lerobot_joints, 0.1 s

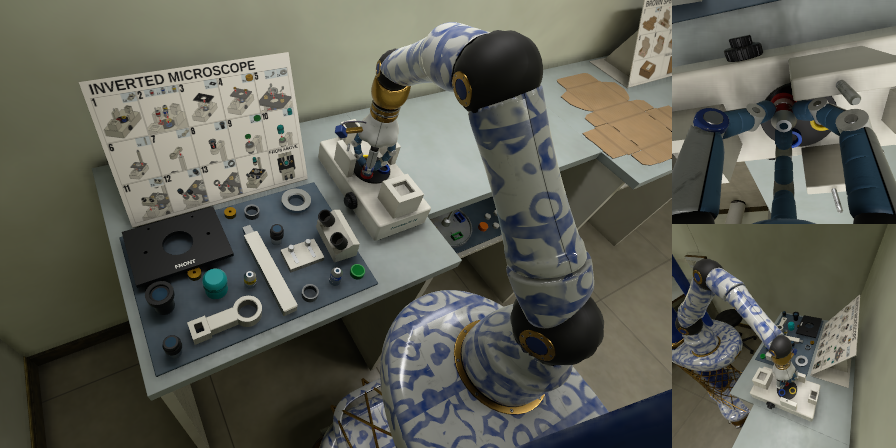R joints -16 39 -27 93 21 53 19, 563 -28 99, 0 0 -100, 79 -62 0, 18, tips 0 -18 145, 15 9 145, -14 8 145. Torso joints 578. Base. Camera 14 436 754, 50 -37 -78, -44 -89 14
{"j1.pos": -15.8, "j2.pos": 39.5, "j3.pos": -27.1, "j4.pos": 92.6, "j5.pos": 21.3, "j6.pos": 53.1, "j7.pos": 19.4, "grip.pos": 13, "thumb_x.pos": 0.0, "thumb_y.pos": -17.6, "thumb_z.pos": 145.2, "index_x.pos": 15.2, "index_y.pos": 8.8, "index_z.pos": 144.9, "middle_x.pos": -14.0, "middle_y.pos": 7.7, "middle_z.pos": 144.9, "t1.pos": 577.8, "forward.pos": 0.0, "left.pos": 0.0, "turn_left.pos": 0.0}

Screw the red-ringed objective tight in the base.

{"j1.pos": -16.7, "j2.pos": 39.8, "j3.pos": -28.5, "j4.pos": 92.5, "j5.pos": 22.4, "j6.pos": 53.5, "j7.pos": 24.6, "grip.pos": 2, "thumb_x.pos": 0.0, "thumb_y.pos": -4.1, "thumb_z.pos": 138.4, "index_x.pos": -2.1, "index_y.pos": -1.4, "index_z.pos": 134.5, "middle_x.pos": 2.7, "middle_y.pos": -1.7, "middle_z.pos": 134.5, "t1.pos": 577.9, "forward.pos": -0.1, "left.pos": -0.1, "turn_left.pos": 0.0}
